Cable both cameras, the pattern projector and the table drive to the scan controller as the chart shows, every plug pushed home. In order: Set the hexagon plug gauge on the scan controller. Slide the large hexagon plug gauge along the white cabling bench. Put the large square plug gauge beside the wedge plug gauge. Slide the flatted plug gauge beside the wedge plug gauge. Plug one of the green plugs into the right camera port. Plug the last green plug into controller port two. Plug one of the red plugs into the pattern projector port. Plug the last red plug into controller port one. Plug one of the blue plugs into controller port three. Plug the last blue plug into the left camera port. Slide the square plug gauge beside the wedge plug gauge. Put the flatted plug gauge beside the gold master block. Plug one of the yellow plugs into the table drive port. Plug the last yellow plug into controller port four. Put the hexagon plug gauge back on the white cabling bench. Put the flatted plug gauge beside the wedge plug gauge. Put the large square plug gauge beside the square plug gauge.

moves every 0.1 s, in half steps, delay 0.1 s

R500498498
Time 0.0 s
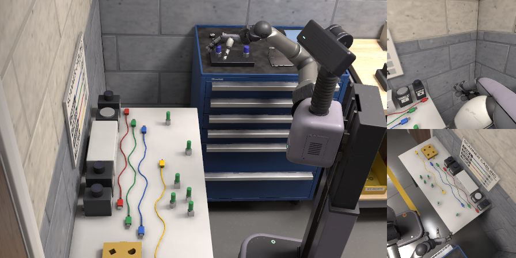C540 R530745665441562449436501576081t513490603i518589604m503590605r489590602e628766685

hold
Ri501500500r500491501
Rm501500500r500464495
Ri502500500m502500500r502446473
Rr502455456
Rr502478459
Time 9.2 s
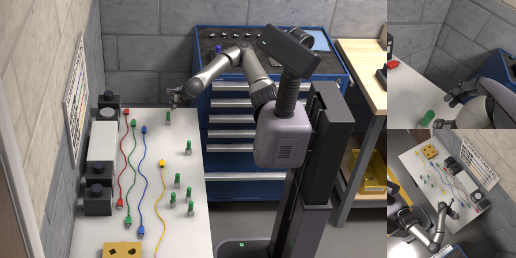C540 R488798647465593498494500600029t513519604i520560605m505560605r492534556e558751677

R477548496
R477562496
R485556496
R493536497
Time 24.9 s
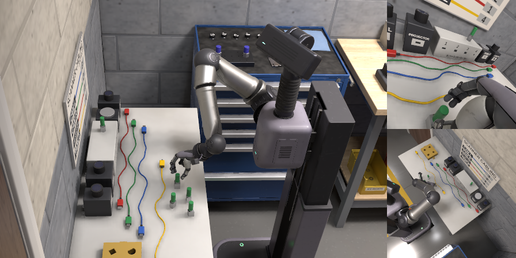C540 R496808557476594475428500569029t512518604i520560605m505561606r492534555e517722610

hold
Rt500504500i500496500m500495500
R502500498t500505500i500495500m500494500
Ri500495500
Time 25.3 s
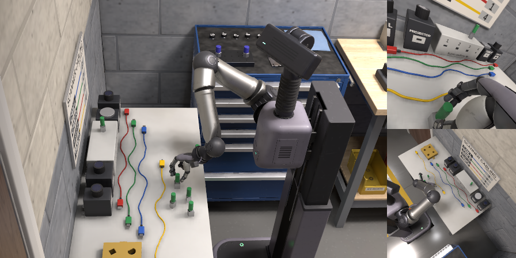C540 R496810557475594475428500569028t512519604i520559605m505560606r492534555e517723609

Rt500505500i500495500m500494500
Rt500504500i500495500m500494500
Rt500504500i500495500m500494500
Rt500504500i500494500m500495500
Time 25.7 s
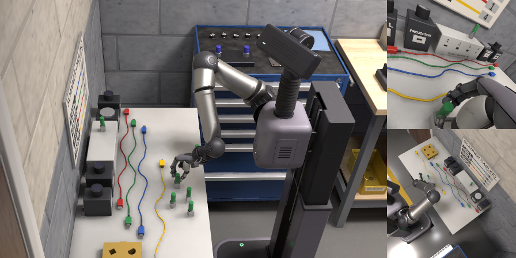C540 R496810557475594475428500569017t512524604i520554605m505553606r492534555e517724609

Rm500499499
Rt501504499i500498499m500497498
Rt501509497i499497498m500495497r500500498
Rt501510497e495506507
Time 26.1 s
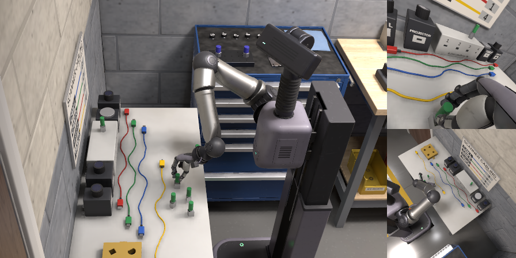C540 R496810557475594475428500569011t512526605i520549606m505550606r492534555e517724609

Rt501511497i499495498m500494498r500500497e485524519
Re476542530
Rr500500498e471556535
Rr500500498e473560533
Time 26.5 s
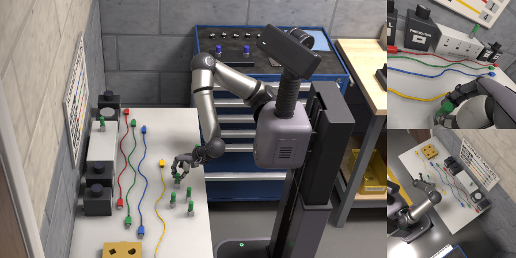C540 R496810557476594475428500569010t513527604i520549605m506550605r492534553e514727612

R502484500e484540529
R502462498r500500498e499506522
R504434487e512476510
R508416472r500500498e516462498
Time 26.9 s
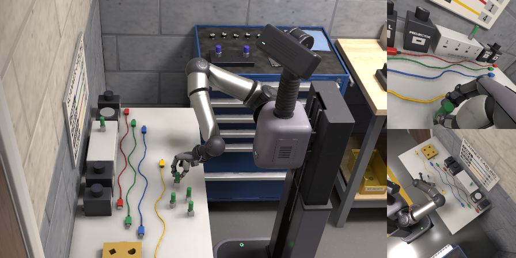C540 R496807557476594475428500569009t513527604i520549605m506549606r492534551e511734617

R512414447t501512496i499494498m499493497r500501498
R518422422t501513496m499492497
R523434403t501514495i498493498
R526444393r500501499
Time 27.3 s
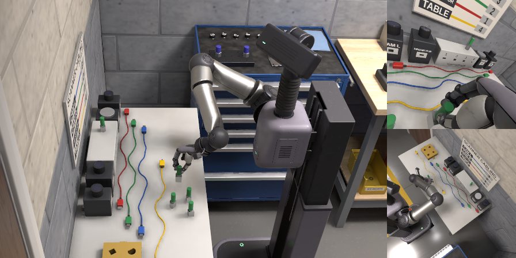C540 R498793549476594475428500569009t513528604i520549605m505549606r492534548e514728613

R529454386
R529460386r500501499e536478395
R527470388e542482396
R526482395
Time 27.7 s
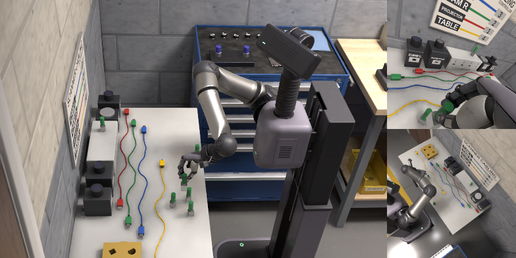C540 R502784529476594475428500569009t513528604i520549605m505549606r492535547e518725594

R523504411
R516528435e512532437
R510558460e491554457
R505586479e477572469
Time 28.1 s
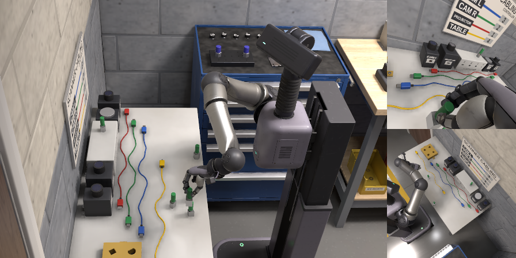C540 R506784512476594475428500569009t513528604i520549605m505549606r492536547e524726579

R502602489e473578480
R501604496e477576483
R502586500e480570489
R502564502e485556494
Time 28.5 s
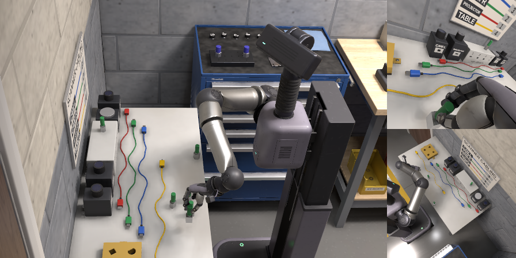C540 R507801509476594475428500569009t513528604i520549605m505549606r492536547e519739574

R502538502
hold
hold
Rt500513495m500492496r500501500
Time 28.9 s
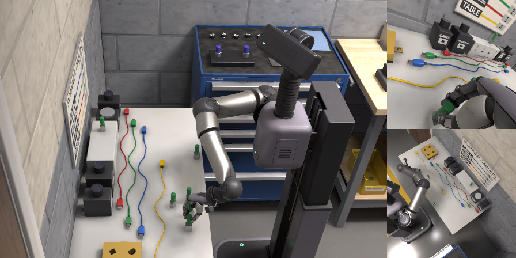C540 R507810509476594475428500569009t513528604i520549605m505549606r492536547e518747573

hold
hold
hold
hold
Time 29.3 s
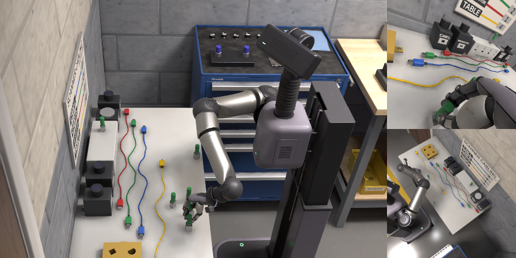C540 R507810509476594475428500569009t512527604i520549605m506549606r492537547e518747573

R498498502
hold
hold
hold
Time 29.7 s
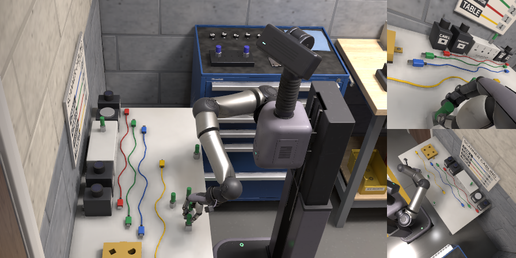C540 R507810509476594475428500569009t512527604i520549605m506549606r492537547e518747573

R502500500t500513496i499495498m499493497
Rt500506499i500498500m499497499
Rt500499500i500501500m500501500
Rt500498500i500502500m501502500
Rt500497500i500503500m501503500
Rt500496500i500504500m500504500
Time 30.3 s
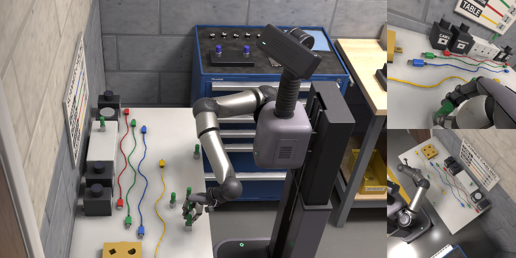C540 R507810509475594475428500569012t512526604i520550606m506550606r492537547e518747573

Rt500492500i500509500m500510500r500499503
Rr500499504
Rt500497500r500499504
Rm499502499r500499504
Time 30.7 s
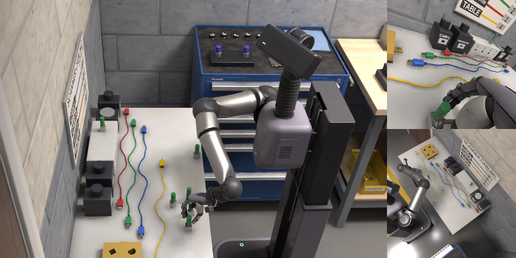C540 R507810509476594475428500569027t512519604i520558606m506558606r492536549e518747573

Rr500499504
R500498500r500499504
R500496500
R500484500
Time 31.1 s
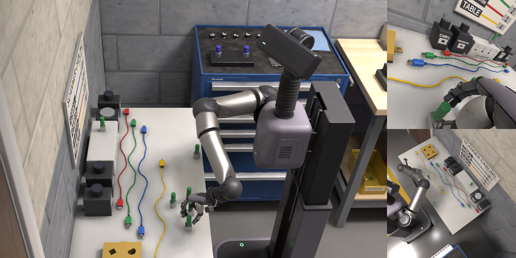C540 R507810509476594475428500569029t512519604i520560606m505560605r492535553e518747573

R500470502
R497454509500502500500
R495446519500506500500
R484448541500516500500
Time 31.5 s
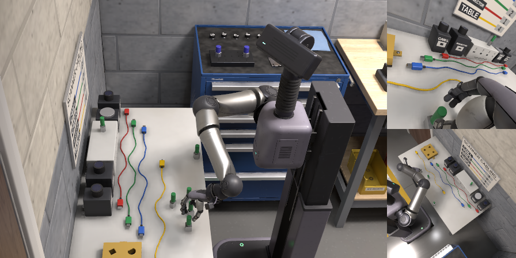C540 R506805510475594475428500569029t512519604i520560606m505560605r492534555e517744574

R472458565500524500500e491454548
R465472585500530500500e493450556
R462486593500532500500e497446557
R466500582500530500500
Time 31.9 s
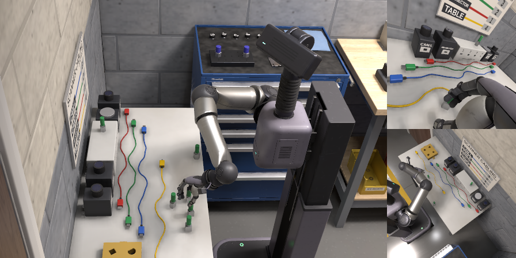C540 R502797520472593478437500578029t512519604i520560606m505560605r492534555e516737582

R473508563500524500500
R484510539502516500500
hold
R499502504
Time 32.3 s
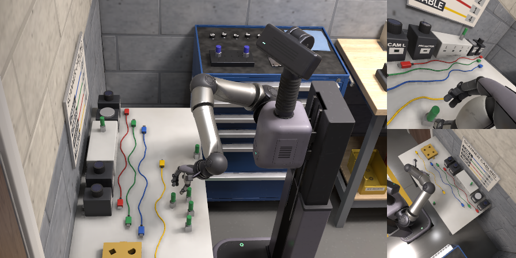C540 R497798533469593482450500587029t512519604i520560606m505560605r492534555e515733589

hold
hold
R490524500
R480546499
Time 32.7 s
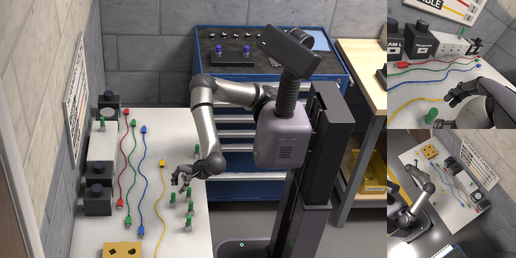C540 R496799533469594483451500587029t512519604i520560606m505560605r492534555e514733589

R480560499
R488554498
R496536499
hold
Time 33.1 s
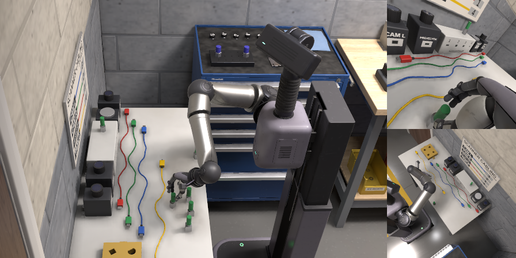C540 R493809533469594483451500587029t512519604i520560606m505560605r492534555e513738587

hold
Rt500504500i500495500m500497500
Rt500505500i500494500m500496500
Ri500494500m500496500
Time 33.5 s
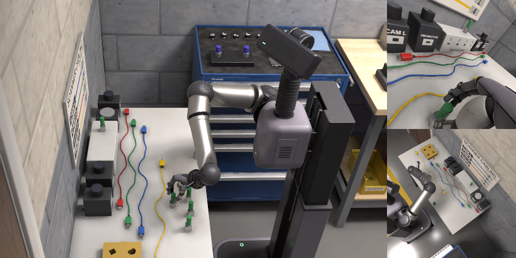C540 R493810533469594483451500587026t512520604i520558606m505559605r492534555e513739587

Rt500504500i500494499m500496500
Rt500504500i500494499m500496500
Ri500495500m500496500
Rt500504500i500496500m500496500
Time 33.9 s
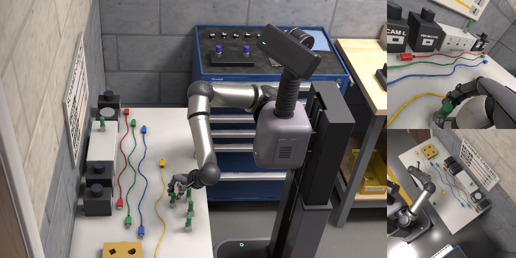C540 R493810533469594483451500587015t512525604i520551605m505554605r492534555e513739587

Rt500499500i500500501m500496500
Ri500501500m500496500
Rt500502499i500499499m501500500
Rt501508498i499496498m500499499
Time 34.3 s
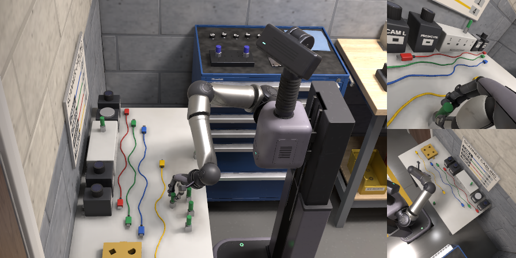C540 R493810533469594483451500587013t512525605i520550606m505550605r492534555e513739587

Rt501512497i499494498m500497498r500500497
R502498500t501509498i499495499
R507488495t501509498i499494499
R514476486m500496498r500500498
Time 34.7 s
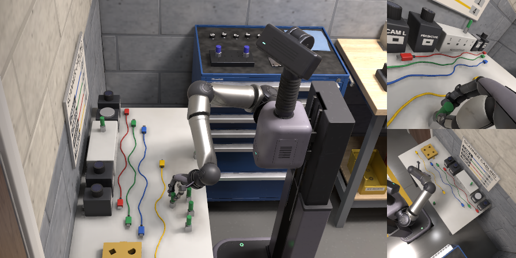C540 R493810533469594483451500587010t512528604i520549605m505551605r492534553e513739587

R526478474t501510497i499494498m500495498r500500498
R535492466i499493498r500500498
R532510469t501512496i499493497m499495498r500500498
R521518478t502513496i498492497m499494498r500500498
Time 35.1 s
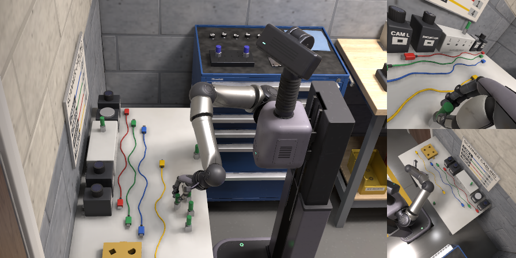C540 R497807528469594483451500587009t512528604i520549606m506550604r492534551e514738584

R511516490t502514496r500500498
Rr500501498
hold
hold
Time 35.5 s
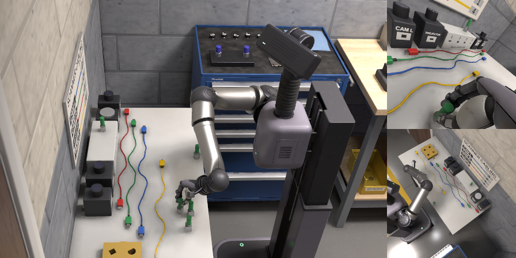C540 R499810526469594483451500587009t512528604i520548605m505550605r492535548e515740580

Rt501507498i500496499m500497499
Rt500499500i500499500m500499500r500499501
Rt500498500i500501500m500501500
Rt500497500i500503500m500503500
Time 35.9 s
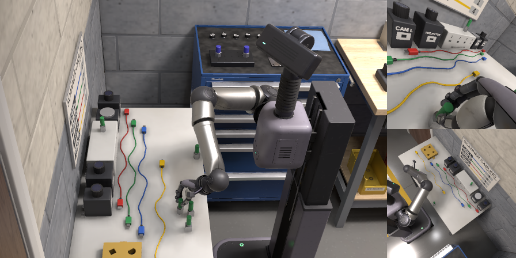C540 R499810526469594483451500587011t512526605i520549606m505550605r492535548e515740580

Rt500497500i500504500m500505500
Rt500493500i500510500m500509500r500500502
Rr500500504
Rr500499505
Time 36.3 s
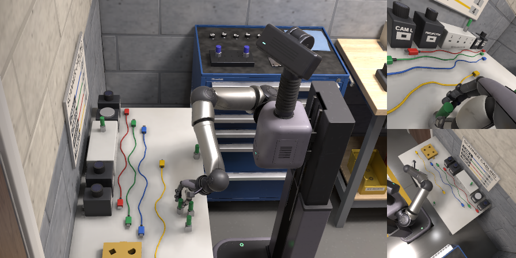C540 R499810527469594483451500587022t512521605i520555606m505557605r492534550e515740580

Rt501498500r500500504
Rr500500503
hold
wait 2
R500498500
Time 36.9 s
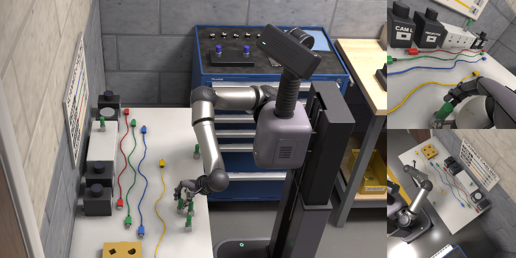C540 R499810527469594483451500587029t513518605i520560606m505560605r492534555e515740580

R500488500
R500474500
R502454500t500498500i500503500m501503500
R504438501
R510432500
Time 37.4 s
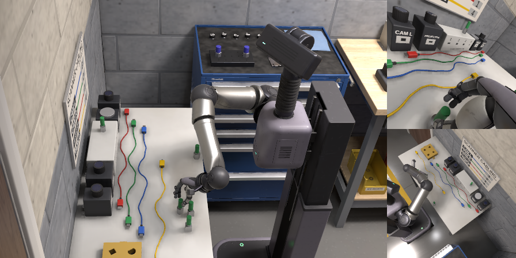C540 R499806526469594483451500587030t513518605i520560606m505560605r492534555e516738581

R516434501m500501500e520452509
R516450499e521456503
R510470500e516468501
hold
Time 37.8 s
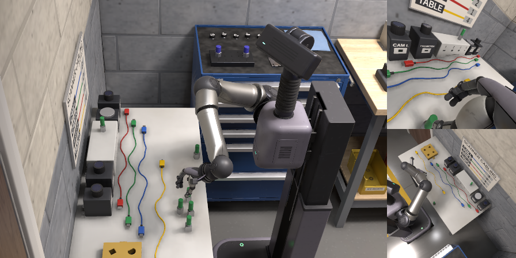C540 R501795527469594483451500587034t512517605i520563606m506563605r492534555e518731583

hold
hold
B501501500
R502500500 B508505500
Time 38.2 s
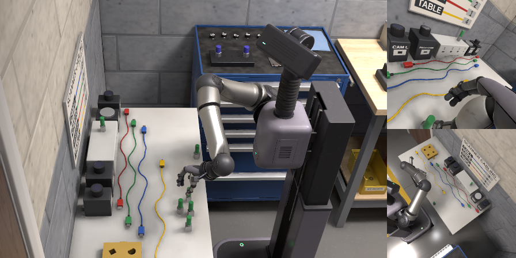C540 R502793527469594483451500587034t512516605i520563606m505563605r492534555e519729583

B522512500
B535519500
B542523499
B541523499
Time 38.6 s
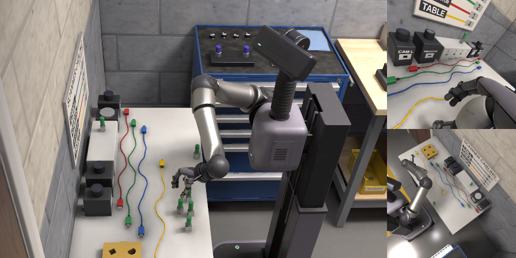C540 R495793522469593483451500587034t512516605i520563606m505563605r492534555e511729578

B534518500
B520511500
hold
hold
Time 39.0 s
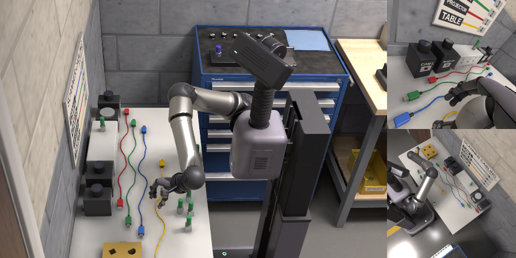C540 R479794513469594483451500587034t512516605i520563606m505563605r492534555e497729569

hold
hold
hold
hold
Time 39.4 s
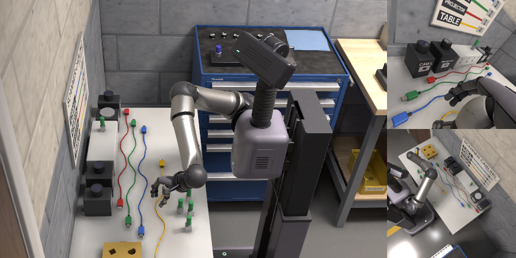C540 R480793513469593483451500587034t512516605i520563606m505563605r492534555e498729569

hold
hold
hold
hold
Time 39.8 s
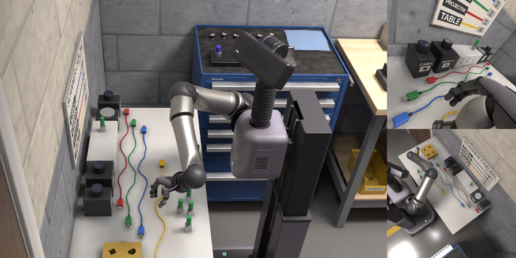C540 R480793513469594483451500587034t512516605i520563606m505563605r492534555e498729569

R497500521500516500500
R495502543498532500500e500490514
R489504569498542500500e502478526
R485504585498546500500e500474540
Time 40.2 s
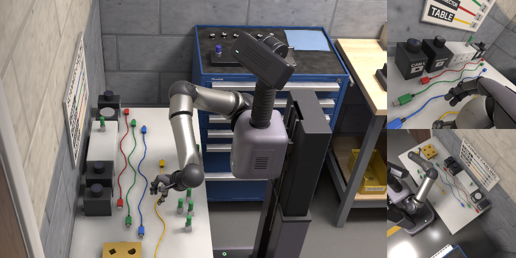C540 R479794518467593486462500592034t512516605i520563606m505563605r492534555e497729570

R481504598500546500500e504466548
R480506604500546500500e501472557
R478506607500546500500
R478506607498546500500
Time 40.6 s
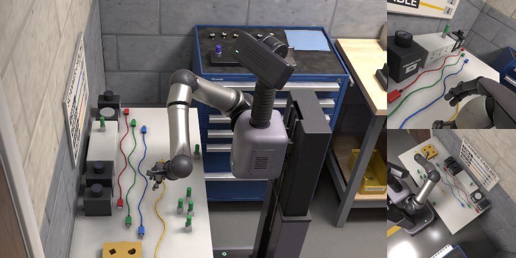C540 R476794533464593494486501599034t512516605i520563606m505563605r492534555e498723579

R476504607498546500500
R478504607500546500500
R476504605500546500500
R476504605500548500500
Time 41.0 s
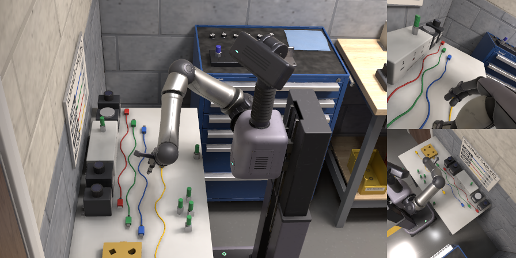C540 R471796555464593504518502598034t512516605i520563606m505563605r492534555e496722592

R474504605500548502500
R474504605500546502500
R474506605500546500500
R474506603498546500500
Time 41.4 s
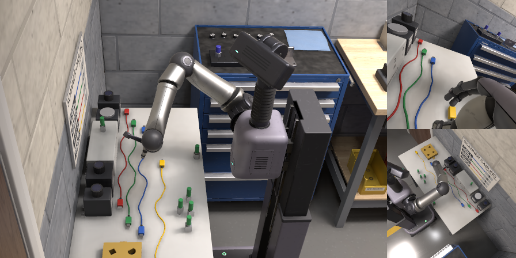C540 R466797575466593514546503589034t512516605i520563606m505563605r492534555e496723605

R472504604498546500500
R470504604500546502500e513506555
R470504604500546500500e515502542
R470504604500546500500
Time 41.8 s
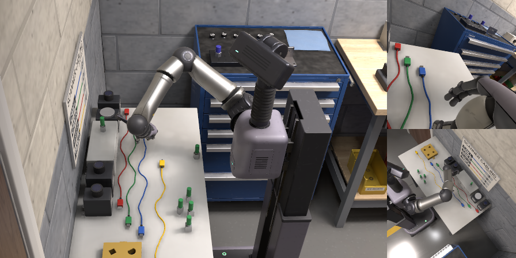C540 R461798595472593522570504571034t512516605i520563606m505563605r492534555e498725617

R470504604498546502500
R470504604500546502500
R470506604500544502500
R469506602500544500500
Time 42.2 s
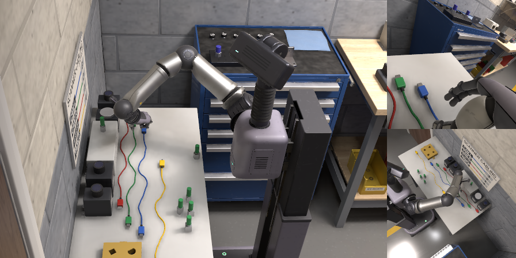C540 R455799614479594529588505548034t512516605i520563606m505563605r492534555e500727624

R469506598500546500500
R470506590500546502500
R475508575500544502500
R482508553500540502500
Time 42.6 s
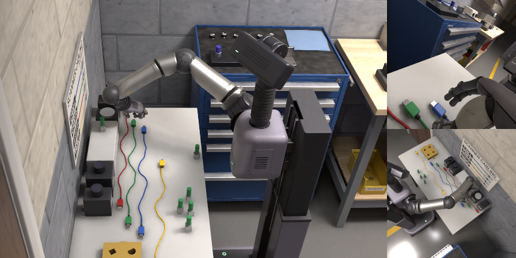C540 R450800632488594533598505521034t512516605i520563606m505563605r492534555e499733628

R491504530500526502500
R498502511500512502500
R500498502
hold
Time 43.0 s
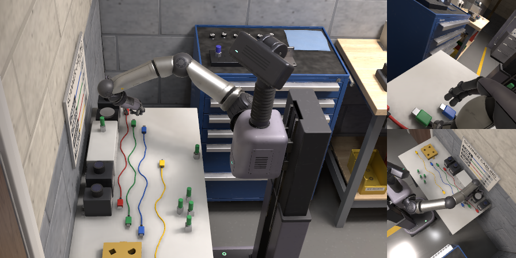C540 R448802638492594534600506506034t512516605i520563606m505563605r492534555e497738629

R502498498500500500500
R502502500t500503500i500497500m500497500
R502518512t501508498i500496499
R502538524t500502500i500497500
R502564526t501508498i499495499m500497499
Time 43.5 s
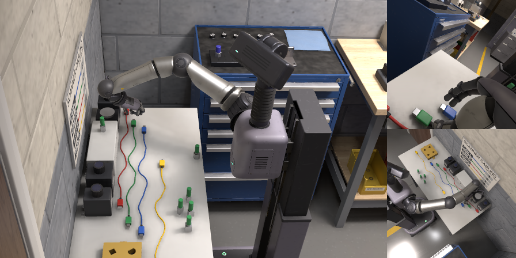C540 R448803638492594534600506506029t513519604i520561605m505561605r492534555e497738629

R503578520t500498501i500500501m500499500
R502576510i500501500
R502560502t499496501m500501501
R502534498
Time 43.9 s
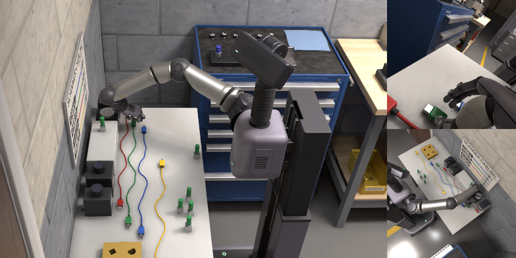C540 R448815643493594534600506506025t513521604i520559606m505559605r492534555e495745629

hold
hold
Rt500505500i500496500m500496500
Rt500506500i500490500m500495500
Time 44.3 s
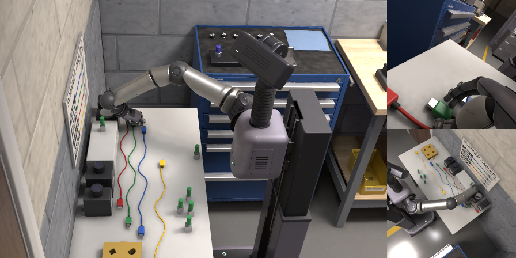C540 R448820642492594534600506506028t513519605i520560605m506559605r492534555e494747629

Ri500494500
Rt500505500i500495500m500496500
Rt500500499i500499500m500496501
Rt500501499m499500500
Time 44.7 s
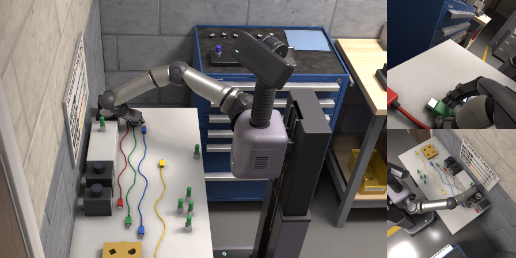C540 R448820642492594534600506506018t513523605i520554606m506555605r492534555e494747629

Rt501513496i499493498m499496498r500500499
R500502500t503525491i498488495m499491495r500500497
R502498498t504532485i497483493m499486493
R504484497t504531486
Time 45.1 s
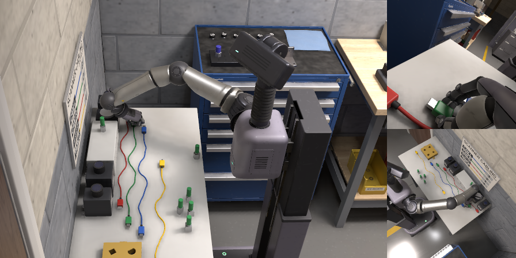C540 R448820643492594534600506506015t512525604i520552605m505554604r492534554e494747629

R506466497500498500500t503527488i498486494m500488495r500500498
R510444498500490500500t503521493i499488496m500491497r500500498
R516428501500478500500t503521492r500500498
R520418509500468500500r500500498
